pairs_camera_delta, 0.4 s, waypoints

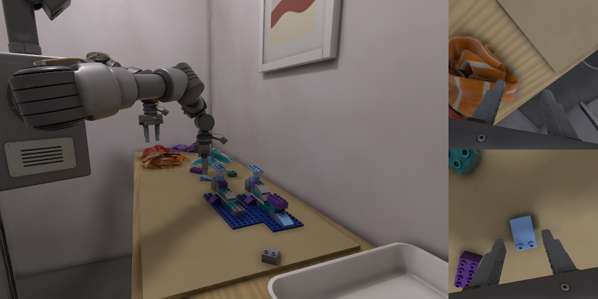R -82 89 1061, 1 98 20, 0 20 -98, 50. L -353 -51 1201, 1 98 21, -57 17 -81, 50. Base. Camera 361, -1 -98 -20

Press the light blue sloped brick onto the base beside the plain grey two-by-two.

R: position x=+0 y=+4 z=+1 rotation rx=-0.1 ry=+0.1 rz=+0.0 | L: position x=+0 y=+1 z=+0 rotation rx=-0.3 ry=+0.0 rz=-0.1 | base forward=+0 left=+0 turn_left=+0.0
